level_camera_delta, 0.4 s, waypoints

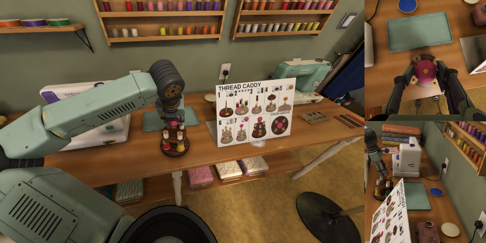R -38 357 391, -1 91 42, 100 0 2, 53. Base. Camera 536, 0 68 73, 100 0 0

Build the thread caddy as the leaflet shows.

R500494500500500500511 B500500500
